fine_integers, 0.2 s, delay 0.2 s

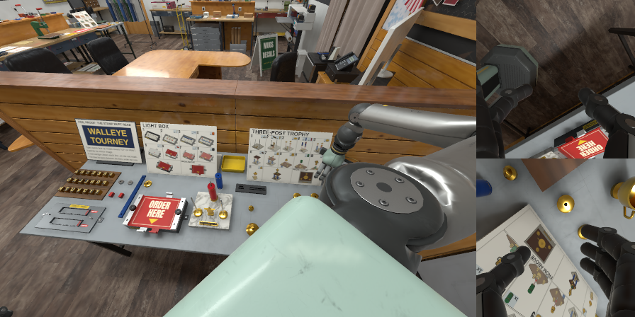R 203 -648 172, -1 2 -100, -29 96 2, 60, tips 0 -40 145, 23 38 146, 0 38 146, -23 38 146. L 420 421 224, 0 0 -100, 100 4 0, 56, tips 0 37 145, 23 -95 136, 0 -36 147, -23 -95 136. Base. Camera 113 -50 781, 51 -42 -75, -63 -77 0
20298,-64755,17235,4659,-31040,-294,6047,0,-3997,14489,2303,3796,14629,0,3820,14645,-2303,3796,14644,42033,42107,22377,21761,22650,-29,5559,0,3733,14463,2303,-9460,13592,0,-3597,14669,-2303,-9462,13590,0,0,0

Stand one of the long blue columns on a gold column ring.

16978,-75889,15533,58,-31343,54,5992,0,-4005,14477,2303,3875,14667,0,3827,14641,-2303,3863,14663,42028,42080,22415,21753,22641,-24,5609,0,3714,14472,2303,-9853,13217,0,-3543,14656,-2303,-9855,13215,10,2,0
